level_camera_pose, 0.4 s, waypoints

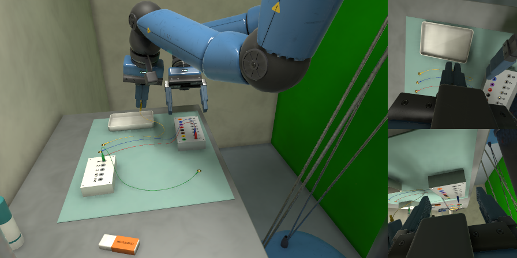R -22 319 687, 9 70 -71, 99 1 13, 90. L -147 285 662, -20 95 22, 97 17 16, 4. Base. Camera 374, -1 49 87, 100 1 0
R495580422509570429599501513090 L463571415480595522597517516004 B500500500

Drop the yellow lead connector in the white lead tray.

R503568436510570429599500513094 L454578426474592528596522517000
